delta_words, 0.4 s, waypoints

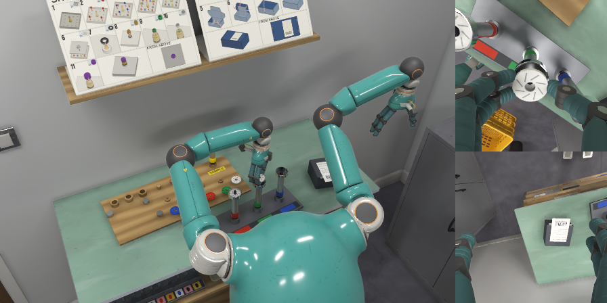R 568 970 1204, 0 100 0, -97 0 -26, 126, tips 0 -75 146, 12 74 147, -12 74 147. L 108 1175 1169, -1 100 0, 47 0 88, 33, tips 0 26 145, 12 -24 146, -12 -25 147. Base. Camera 1376, -1 67 74, 100 1 0

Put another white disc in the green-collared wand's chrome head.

R down 1 away 1 tipaway 0 L down 9 away 1 tipleft 1 close 14t500491498i500506498m500508498 B500500500
